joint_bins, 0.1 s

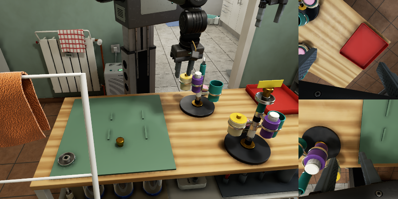R joints 109 14 -119 91 -66 27 -2, 529 -133 241, -15 3 -99, -20 -98 0, 39. L joints 130 25 -127 90 -72 35 149, 563 264 393, 0 0 -100, 0 100 0, 110. Torso joints 809. Base. Camera 1112 -619 647, -71 40 -58, 50 87 0

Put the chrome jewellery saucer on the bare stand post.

128 139 125 133 129 123 124 90 128 128 128 128 128 128 128 255 128 128 128 128
